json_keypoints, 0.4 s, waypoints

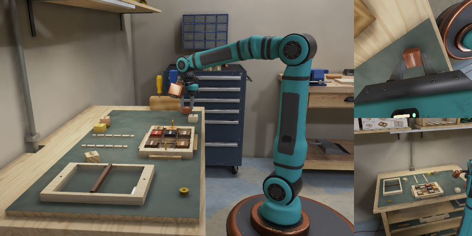R 498 -313 56, 0 0 -100, -94 33 0, 41. Base. Camera 443 1218 466, 7 -95 -29, -100 -7 -1
{"arm": {"points": [498.6, -313.7, 176.3, 527.1, -323.3, 56.2, 469.1, -303.0, 56.5]}, "base": [0.0, 0.0, 0.000]}

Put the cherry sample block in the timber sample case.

{"arm": {"points": [503.0, -277.2, 242.9, 527.1, -292.5, 122.7, 477.6, -261.3, 123.1]}}
